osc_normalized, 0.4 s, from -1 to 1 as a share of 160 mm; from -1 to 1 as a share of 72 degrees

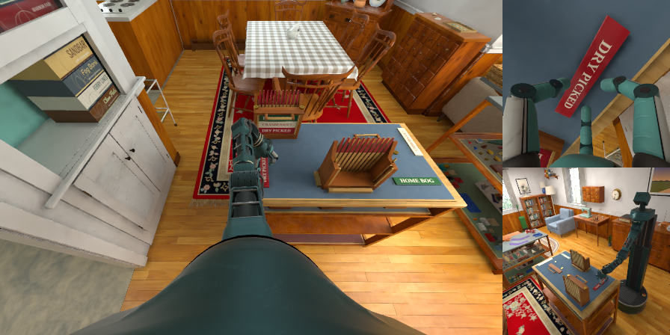R 623 -47 914, 0 -9 -100, 0 100 -9, 53, tips 0 -37 149, 29 17 147, -30 17 147. Base. Camera 103 1 1594, 59 1 -81, 1 -100 0

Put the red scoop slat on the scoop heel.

[0.000, 0.000, -0.023, 0.000, 0.000, 0.000, 0.11, 0.000, 0.000, -0.002, -0.005, 0.005, 0.000, -0.001, 0.005, 0.001, 0.000, 0.000, 0.000]
